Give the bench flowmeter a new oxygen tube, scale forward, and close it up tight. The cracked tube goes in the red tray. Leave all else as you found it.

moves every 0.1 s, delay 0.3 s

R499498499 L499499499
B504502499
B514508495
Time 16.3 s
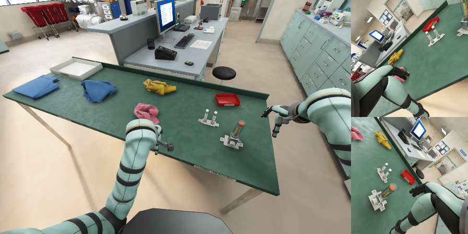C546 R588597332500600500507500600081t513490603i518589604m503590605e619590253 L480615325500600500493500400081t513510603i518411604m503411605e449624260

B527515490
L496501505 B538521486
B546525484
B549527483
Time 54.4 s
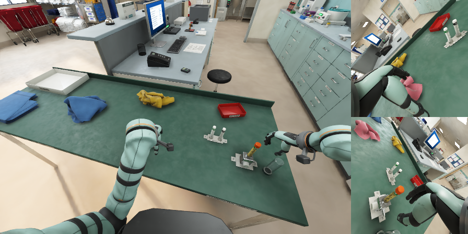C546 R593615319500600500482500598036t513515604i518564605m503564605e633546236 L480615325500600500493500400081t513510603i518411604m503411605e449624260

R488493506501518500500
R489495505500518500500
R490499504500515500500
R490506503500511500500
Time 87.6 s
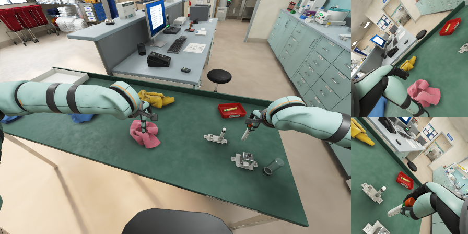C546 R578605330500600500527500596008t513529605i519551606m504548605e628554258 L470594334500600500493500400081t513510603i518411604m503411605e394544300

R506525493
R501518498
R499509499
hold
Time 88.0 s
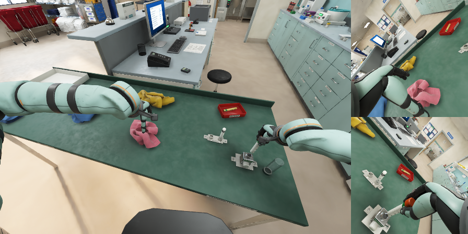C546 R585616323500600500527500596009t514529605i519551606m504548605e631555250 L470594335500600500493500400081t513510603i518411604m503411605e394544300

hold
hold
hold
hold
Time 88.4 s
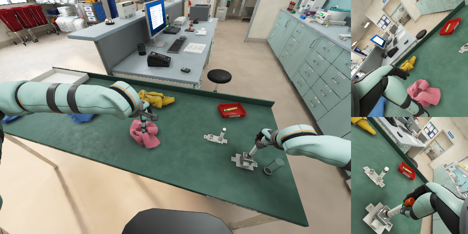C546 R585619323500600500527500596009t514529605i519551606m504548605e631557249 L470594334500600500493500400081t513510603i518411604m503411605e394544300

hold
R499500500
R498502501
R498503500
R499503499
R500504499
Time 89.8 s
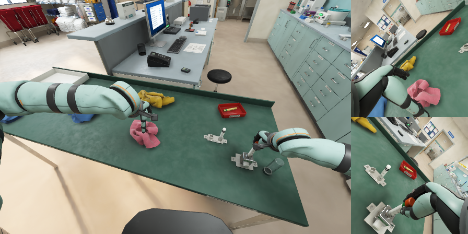C546 R584624323500600500527500596009t514529605i519551606m504548605e630561250 L470594334500600500493500400081t513510603i518411604m503411605e394544300

Rt502514496i498489496
R500499499i498488496
hold
Rt502514495
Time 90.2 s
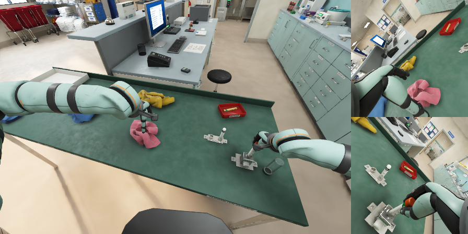C546 R584624323500600500527500596008t514529605i518551606m504548605e630560250 L470594335500600500493500400081t513510603i518411604m503411605e394544300

Ri500489496
Rt501512496i500490497
Rt501505499i500496499m500499500
R499500499t500499500i499500500m500501500
Rt500499500i499501500
Rt500498500i499502500m500502500
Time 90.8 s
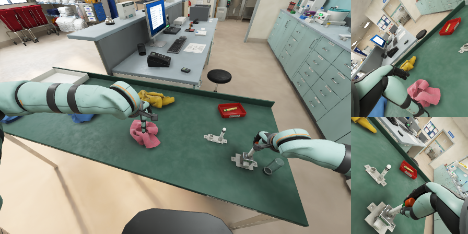C546 R584624323499600500527500596009t513529605i518551606m503548605e630560250 L470594334500600500493500400081t513510603i518411604m503411605e394544300

Rt500498500i500502500m500503500
Rt500495500i500504500m500505500
Rt500491499i500508499m500510500
Rt500488499i500512499m500514500
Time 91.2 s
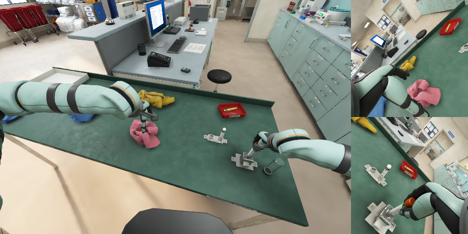C546 R584624323499600500527500596014t513526605i517554606m503550605e630561250 L470594334500600500493500400081t513510603i518411604m503411605e394544300

R500490499
R500480499i501506500
R501473499
R503470498i501500500
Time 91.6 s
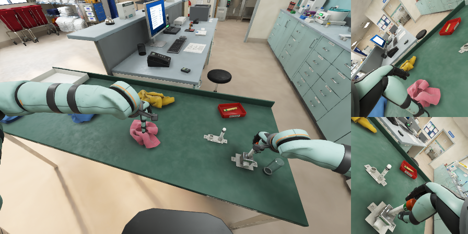C546 R584623323499600500527500596036t513515604i517564606m503563605e630560250 L470594334500600500493500400081t513510603i518411604m503411605e394544300

R505478496500495500500t500497500i500503500m500504500
R507489495500488500500
R510497493500484500500m500503500
R511501493500483500500
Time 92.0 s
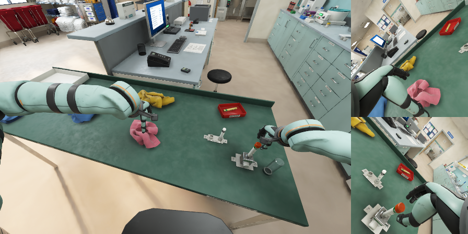C546 R586612322500600500524500597041t513513604i518566606m503566605e632551247 L470594334500600500493500400081t513510603i518411604m503411605e394544300

R511503493500483500500
R512504492500482500500t500499500
R513505491500482500500
R513506491500482500500
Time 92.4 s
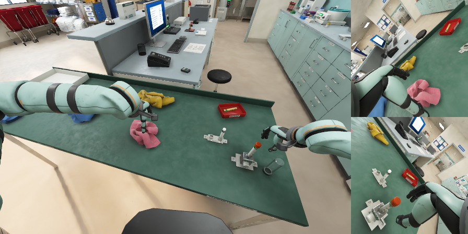C546 R590613320500600500499500600046t513511604i518569606m503569605e632544240 L470594334500600500493500400081t513510603i518411604m503411605e394544300

R513506492500482500500
R513506492500482500500
R513506492500482500500
R513505492500482499500
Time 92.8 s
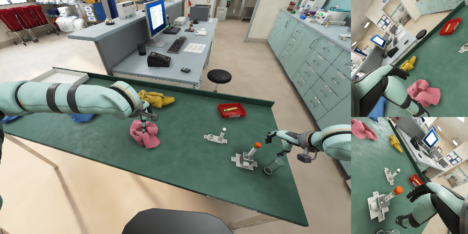C546 R596615317500600499475500597046t513510604i518569606m503569605e632540236 L470594334500600500493500400081t513510603i518411604m503411605e394544300

R513505492500482499500
R512506491500482500500
R510507492500482500500
R509508494500483500500
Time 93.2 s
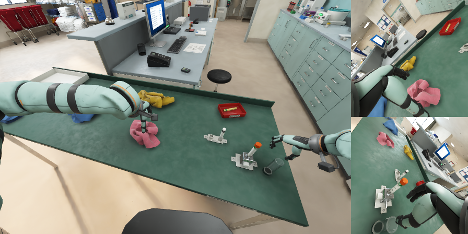C546 R603619314500600500447501585046t513510604i518569606m503569605e632538234 L470594334500600500493500400081t513510603i518411604m503411605e394544300

R506510495500488500500
R503512496
R501508498
hold
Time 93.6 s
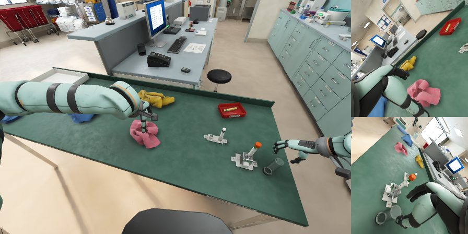C546 R607623311500600500429500570046t513510604i518569606m503569605e633543234 L470594335500600500493500400081t513510603i518411604m503411605e394544300

hold
hold
hold
hold
hold
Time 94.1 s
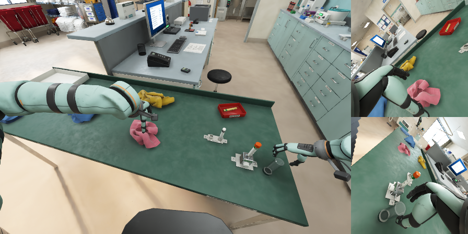C546 R608626311500600499428500570046t513510604i518569606m503569605e633544235 L470594334500600500493500400081t513510603i518411604m503411605e394544300

hold
R497504499
R496510499t500502500i500498500m500498500
R498514499t500506500i500497500
R499516499t500503500i500498500
R499514499t500505500i500495500m500495500
R499510498t500504500i500495500
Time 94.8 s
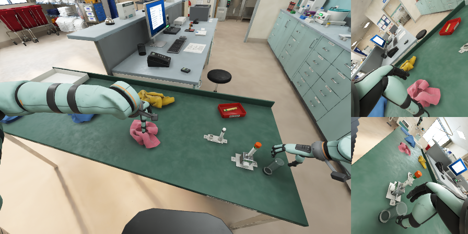C546 R607629311500600499428500570045t513511604i518568606m503568605e633548235 L470594334500600500493500400081t513510603i518411604m503411605e394544300

R499504498i500494500m500495500
Rt500504500i500494500m500495500
Rt500503500i500494500m500495500
Rt500504500i500494500m500495500
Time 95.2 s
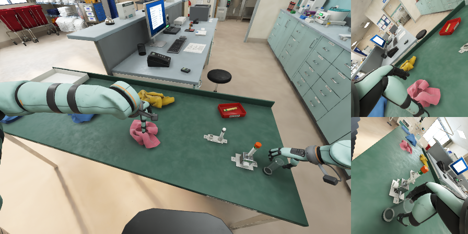C546 R607635311500600499428500570035t513516604i518563606m503563605e633551236 L470594334500600500493500400081t513510603i518411604m503411605e394544300

Rt499500500i500498499m501500500
Rt500507498i500494498m500499499
Rt501515496i500490497m500497498
Rt502521494i499487496m500494498
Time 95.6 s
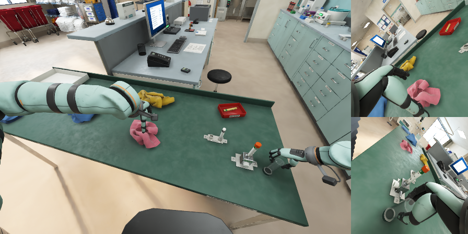C546 R607635311500600499428500570029t513517605i518558606m503559605e633551236 L470594334500600500493500400081t513510603i518411604m503411605e394544300

Rt502519496
hold
R499496499
R499488499t502518495
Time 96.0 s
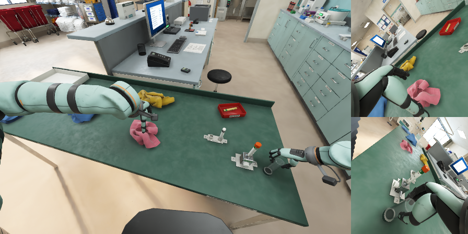C546 R607636311500600499428500570027t513519604i518558605m503559605e633551236 L470594334500600500493500400081t513510603i518411604m503411605e394544300

R499477499
R499463499
R497453500
R494452502
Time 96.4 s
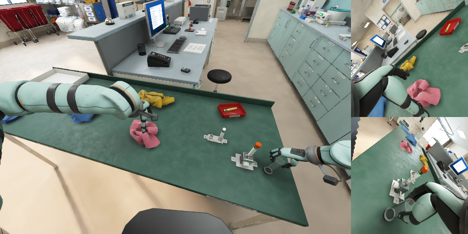C546 R607632311500600499428500570027t513519604i517558605m503559605e633548235 L470594334500600500493500400081t513510603i518411604m503411605e394544300

R491457504500499500500
R491469504500494501500
R492479503500489501500
R492484503500485500500
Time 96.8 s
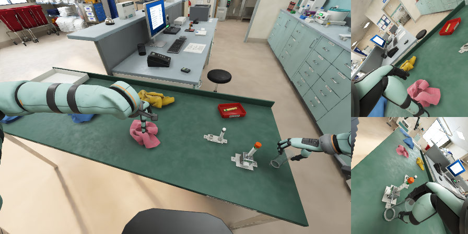C546 R606613312501600500428501570027t513519604i517558605m503559605e632536232 L470594334500600500493500400081t513510603i518411604m503411605e394544300

R491486504500483500500
R490486504500482500500e501510513
R489486504500482500500e500509516
R488487505500482500500
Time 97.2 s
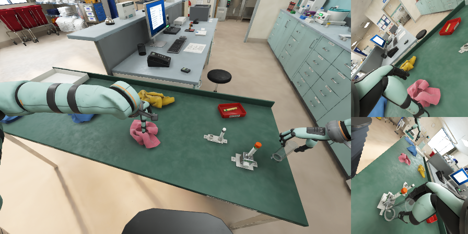C546 R602605313500600500417500555027t513519604i517558605m503559605e632538235 L470594335500600500493500400081t513510603i518411604m503411605e394544300

R488488505500482500500
R487488505500482500500
R487488505500482500500
R487488506500482500500
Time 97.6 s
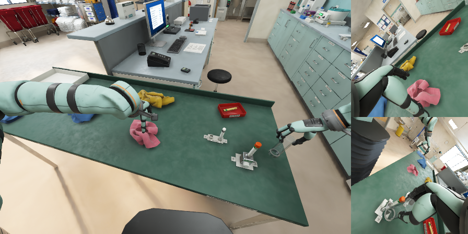C546 R597599316500600500405500530027t513519604i517558605m503559605e632542242 L470594334500600500493500400081t513510603i518411604m503411605e394543300

R486488506500482500500
R486489506500483500500
R486489506500482500500
R486489505500482500500
